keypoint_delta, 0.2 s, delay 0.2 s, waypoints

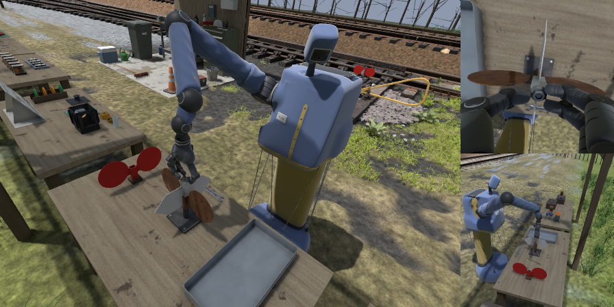R -154 689 798, 0 100 0, -78 0 63, 23, tips 0 -23 158, 15 22 161, -15 22 160. Base. Camera 945, 4 56 83, 100 -6 0

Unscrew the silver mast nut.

R498500500470500480530500520t500500501i500500499m500500500 B500501500
